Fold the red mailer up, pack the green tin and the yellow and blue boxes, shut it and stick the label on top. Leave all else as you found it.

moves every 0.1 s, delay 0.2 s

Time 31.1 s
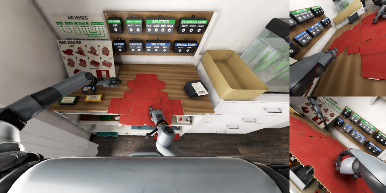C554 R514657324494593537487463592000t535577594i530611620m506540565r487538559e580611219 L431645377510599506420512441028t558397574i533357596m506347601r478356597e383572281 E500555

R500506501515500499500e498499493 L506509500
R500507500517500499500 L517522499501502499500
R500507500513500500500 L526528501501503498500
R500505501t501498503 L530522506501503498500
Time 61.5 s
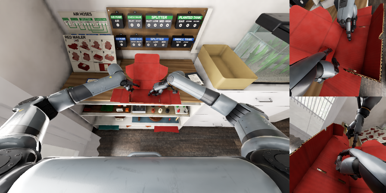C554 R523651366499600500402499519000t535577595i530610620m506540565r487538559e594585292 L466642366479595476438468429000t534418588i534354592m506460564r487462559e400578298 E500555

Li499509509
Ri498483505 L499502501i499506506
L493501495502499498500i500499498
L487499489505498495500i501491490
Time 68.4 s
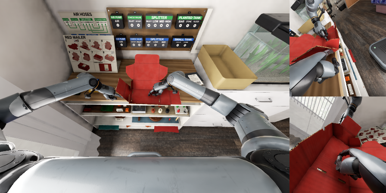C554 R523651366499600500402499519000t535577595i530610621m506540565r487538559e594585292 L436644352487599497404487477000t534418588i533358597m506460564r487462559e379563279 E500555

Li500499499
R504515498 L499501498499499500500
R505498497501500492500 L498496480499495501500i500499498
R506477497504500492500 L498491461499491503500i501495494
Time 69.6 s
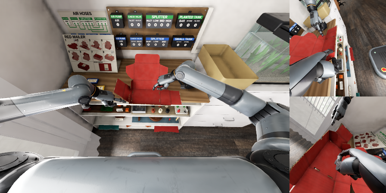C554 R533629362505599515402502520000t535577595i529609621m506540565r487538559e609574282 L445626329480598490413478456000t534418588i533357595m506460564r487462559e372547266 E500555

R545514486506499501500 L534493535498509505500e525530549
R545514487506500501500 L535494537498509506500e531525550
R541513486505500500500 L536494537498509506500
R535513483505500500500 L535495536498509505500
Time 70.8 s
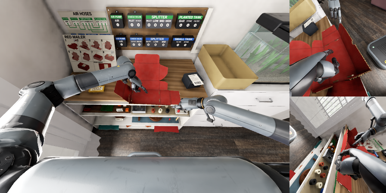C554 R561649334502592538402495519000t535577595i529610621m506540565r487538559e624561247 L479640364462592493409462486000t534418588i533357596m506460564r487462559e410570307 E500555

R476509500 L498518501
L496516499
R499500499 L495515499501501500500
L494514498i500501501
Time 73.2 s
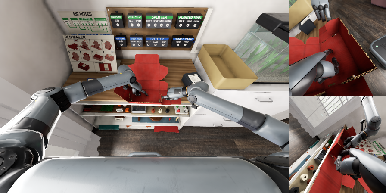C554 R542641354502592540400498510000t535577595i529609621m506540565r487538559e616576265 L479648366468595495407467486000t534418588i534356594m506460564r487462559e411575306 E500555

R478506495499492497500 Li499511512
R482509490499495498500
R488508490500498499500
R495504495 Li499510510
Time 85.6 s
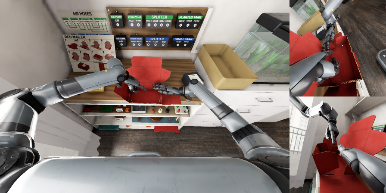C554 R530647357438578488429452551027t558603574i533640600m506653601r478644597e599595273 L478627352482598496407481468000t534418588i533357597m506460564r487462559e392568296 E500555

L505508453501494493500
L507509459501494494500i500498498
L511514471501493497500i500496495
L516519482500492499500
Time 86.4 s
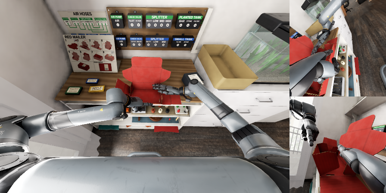C554 R530647357438578488429452551027t558603574i533640600m506653601r478644597e599595273 L489640324494600496416493446000t534418588i534356594m506460564r487462559e389584279 E500555

Rr501496505 L509504511500494500500
R501509500496500499500r500497504 L506501513500495500500i500501502
R501511502499500499500 L505499515500495500500
R501513503503500499500r501495505 L505499514500495500500
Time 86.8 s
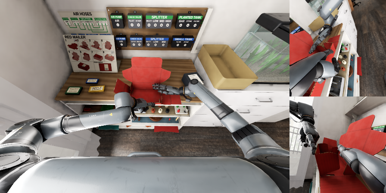C554 R530647357438578488429451551027t558603574i533641600m506653601r478646596e599595273 L493642328494600496422493438000t534418588i533357597m506460564r487462559e394589281 E500555

R501514504505500499500 L503500510i500500499
R501514504505500499500 L501500504500499500500i501496494
R501512504505500499500r501495505
R501512504505500499500r501494506 Li501496494
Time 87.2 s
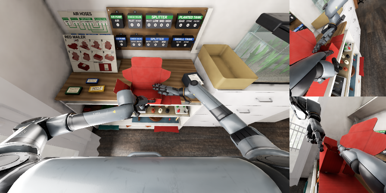C554 R530650359439579499428445543027t558603574i533641599m506653601r478644597e597598271 L494641331495600495425493434000t534418588i533357596m506460564r487462559e396590282 E500555

hold
Rt502499500r501494506 L501501502i500501500
Li500503504
Rt503499500 Li499504506
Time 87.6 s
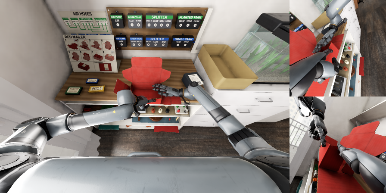C554 R530651360440580504428443540028t559603574i533641599m506653601r478642599e596599271 L495641331495600495425493434000t534418588i534355593m506460564r487462559e396590282 E500555

R501507500497500500500t503499500r501496504 Li499504506
R501508501499500499500 Li499504506
R500509503500500499500t499501500r500497504 Li500499500
R500510503501500499500t498501500 Li500498497
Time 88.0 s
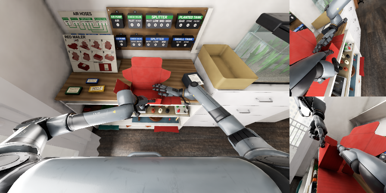C554 R530651361440580506428442538029t562602574i533641599m506653601r479640600e596599271 L495641331495600495425493434000t534418588i533360600m506460564r487462559e396591282 E500555

R501510503501500499500t497501500r500498504 Li500496495
R501510502500500499500t495502500 Li501496494
Rt496502501r500498503
Rt496501501r500498503
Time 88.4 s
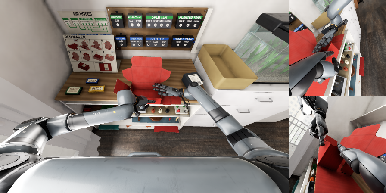C554 R530651362440579510428441535027t559603573i533641599m506653601r478644597e595600271 L495641331495600496425493434000t534418588i533358598m506460564r487462559e396591282 E500555

Rt496501501r500496504 Li500496495
Rt492503501i500502498
Rr501493508 Li500498497
Rt495502500r501492508
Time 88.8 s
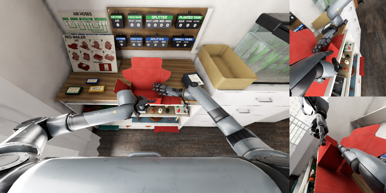C554 R530651362440579511428440534027t556604575i533641599m506653601r478645596e595600271 L495641331495600496425493434000t534418588i534355593m506460564r487462559e396591283 E500555

Rr501496504 Li500502502
Rt501500500r501493507 Li500502503
Rt501500500i500501499r500497502 Li500502502
Rt501500500r500498501 L498500502
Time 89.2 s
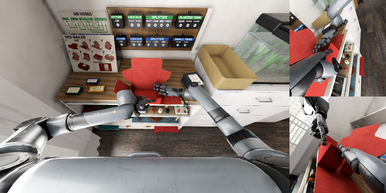C554 R530651362440579512428440534027t555604574i533643597m506653601r478644598e595600271 L495641331495600496425493434000t534418588i533356595m506460564r487462559e396591283 E500555

Rt501500500r500498501 L482497500501503498500i500499499e481486490
R501512502t502499500r500498501 L464493497502506495500i501496494e464472477
R500512502495500499500t503499500r500497501 L455490498503507493500i501496495e459462472
R500512502i500501498 L453487502503507493500
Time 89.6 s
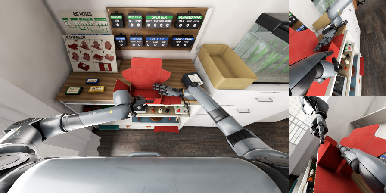C554 R530651362440579512428440534028t557604574i533643596m506653601r478644597e594600271 L487640330498600498422497438000t534418588i533357596m506460564r487462559e388585278 E500555

R500511502496500499500t502499500r501495503e499498505 L455485507503508494500
Rt502499500r500497501 L456485508502508494500
Rt501499500i500501498r500499499 L458485508502507494500
Ri500501498 L460485507503506494500i500501501
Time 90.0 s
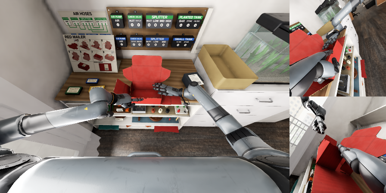C554 R530652363440579510428441536027t557604574i533642598m506653601r478641598e595599272 L465632332509600503415509449000t534418588i534355594m506460564r487462559e374562267 E500555

Rt502499500i500501498r500501499 L462488509503506495500e494462489
R500508498t501500500i500502497r500501500e498502500 L464490511502506495500i500501501e497479489
Rt502499501r500500502e499501499 L466493513501506495500i500501501e498496490
Rt501499501 L465499519502507494500
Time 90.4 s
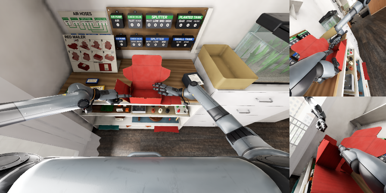C554 R530652363440579509428441537026t556604573i533640600m506653601r478643595e595599272 L450627335516598506412518456000t534418588i533356595m506460564r487462559e371545262 E500555

Rt503499501 L463504525502507494500i500501501
Rt503499501r500498503 L462507530502508494500
Rr500498503 L461509532503508494500
Rt504498500r500498504 L461510533503508493500
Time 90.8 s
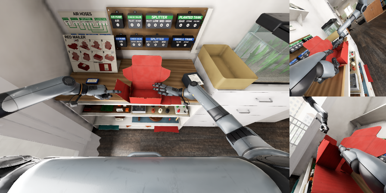C554 R531652363440579509428441536026t557604574i533640600m506653601r478644596e595599272 L435628346526596508410527466000t534418588i533357596m506460564r487462559e371553262 E500555

Rt504498500 L466508529503507494500
Rt504498500 L481505517
Rt504499500r501497504
Rt502499500r501496505
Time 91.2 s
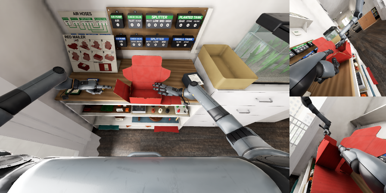C554 R531652363440579510428441536027t557603574i533640600m506653601r478645595e595599272 L422630357535593509410536476000t534418588i533357596m506460564r487462559e375566268 E500555

Rt503499500
Rt504498500r501496506
Rt504499500
Rr501495506
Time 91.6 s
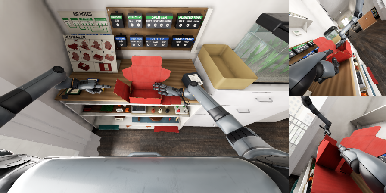C554 R530652363440579510428441536027t557604574i533640600m506653601r478646595e595599272 L421630357534594509410535476000t534418588i533357596m506460564r487462559e375566269 E500555

Rr501496505
Rt503499500 L501501501
Rr501496505
Rr501494507 L500501501
Rt503498501
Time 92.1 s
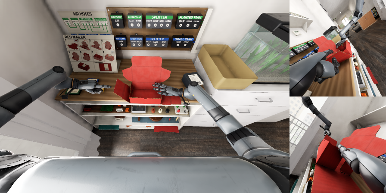C554 R531651363440579511428440535027t559603574i533640600m506653601r478646595e595599272 L421630357534594509410535476000t534418588i533357596m506460564r487462559e375566268 E500555

Lt500503504i500503503m500500502
Rt502499501 Lt498521523i499512512m500502515r500502508
Rr501496505 Lt492554537i497521519m500483546r501500531
Lt486578531i497530522m500456556r498465559
Rt503499500r501496504 Lt485573512i498521513m500435541r495436553
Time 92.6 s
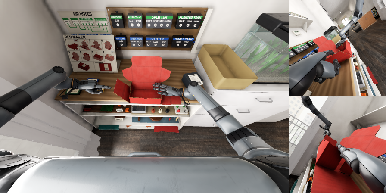C554 R530651363440579511428440535027t559603574i533640600m506653601r478646596e595599272 L421630357534594509410535476020t530450618i531372611m506456597r488466580e375565268 E500555

Rt502499500 Lt490545499i498514508m500449516r495438528
Lt495522495i499507503m500473501
Rt503499500r501496505 Lm500490499r499484498
Rr501495505 Lr499491499
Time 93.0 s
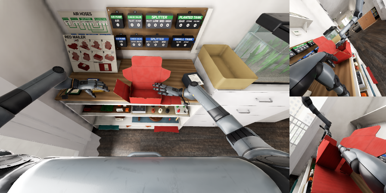C554 R531652363440579510428440535027t558603574i533640600m506653601r478644597e595599272 L421630357534594509410535476096t518509623i529391622m506397625r483402622e375565268 E500555

hold
hold
Rr501495505 L512506504
Rt503499500 L524510506
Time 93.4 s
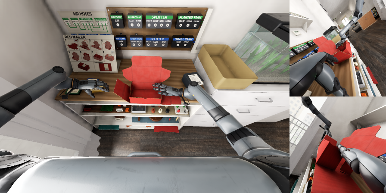C554 R531652363440579510428441536027t558603574i533641600m506653601r478642599e595599272 L421630357534594509410535476096t517513622i529394623m506393625r482393621e375565268 E500555

Rr501496505 L528510507500501499500e506508510
L525507506500502499500e506506510
Rt504498500r501497504 L522498505500504500500e505503511
Rt503499500r501497504 L520489505500507502500
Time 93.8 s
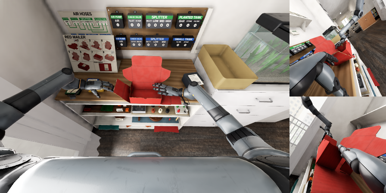C554 R530652363440579510428440535027t559603574i533641599m506653601r478642599e595599272 L432634359535593509410536477096t517513622i529394623m506393625r482393621e377569272 E500555

Rr501498503 L521483505499509505500
Rt503499500 L524483505499509506500
Rr501497504 L527484506499510507500
L526487506499510507500
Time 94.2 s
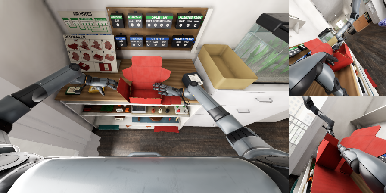C554 R531651363440579511428440535027t559603574i533641599m506653601r478645597e595599272 L442628361530595504406531488096t517513622i529394623m506393625r482393621e380567278 E500555

Rr501496505 L516493504499506505500
Rr501496504 Lm500499500
hold
Rr501496505
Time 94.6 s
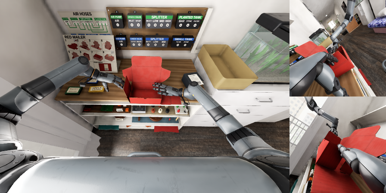C554 R530651363440579511428440535027t559603574i533641599m506653601r478645596e595599272 L448624361523597500403523497096t517513622i529394623m506393625r482393621e382566284 E500555

Rt502499500r501496505
hold
hold
Rr501495506
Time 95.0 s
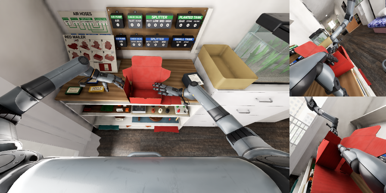C554 R531652363440579511428440535027t558604574i533641599m506653601r478645596e595599272 L448624361524597501403524497096t517513622i529394623m506393625r482393621e383566284 E500555

Rt503498500 L501500502t500498501i499508502m500503500r500503500
R500510498 L505498505t500492502i499513502m500508500r501508500
Rt502499501r501495506 L510496507t500488502i499515501m500511500r501511499
R500510497t504498501 L515493507500502500500t500487501i499511500m500511500r501510499
Rr501496505 L518491507500503500500i499510499m500511499r501511500
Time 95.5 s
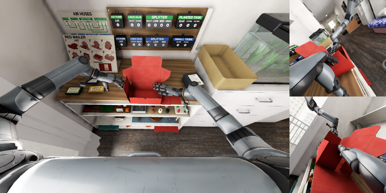C554 R531651363440579511428440535027t556603574i533641599m506653601r478644597e595599272 L450623363524597501403524497091t517509623i528404625m506399625r483399622e384567285 E500555

R500511497t504498500r501496504 L518494508500503500500i499511500m500512500r501512500e508498512
Rr501497504 L518500507500503500500t500495499i499512500m500512500r501512500
Rt506498500 L517504506t500491499i499512500m500512500r501512500
R500511497498500499500t507498500r501496504 L516506505t500489500i500505500m500512500r501512500
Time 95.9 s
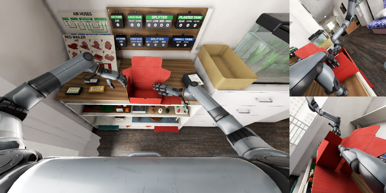C554 R530651363440579510428440536027t555604574i533641599m506653601r478644598e595599271 L458621365524597500403524502062t517497624i527420625m506416625r484416621e387567290 E500555

Rr501495505 L515506504500500501500t500490500i500504500m500505500r500505500
R501511498t504499500 L515507502500500502500t500489500m500504500r500505500
Rt504498500r501497503 L513507501500500502500t500493499i499506499
Rt504498500 L512507500500500503500t501481496i499512497m500507498
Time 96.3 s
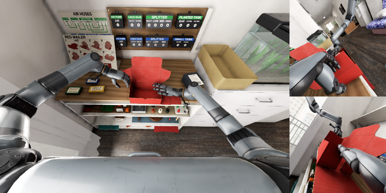C554 R530651362440579510428441536027t558603574i533641599m506653601r478643598e595599271 L465623366523597499403523502040t517484624i526427625m506427624r485426621e391569293 E500555

Rt502499500r501496504 L511508500500500503500t502471491i499518495m500509497
Rt502499500 L509510500500500503500t501479494i499510497m500506498
Rt503498500 L510509501500500503500t499512504i501489503m500493503
L511508501500500503500t498521506m500488504
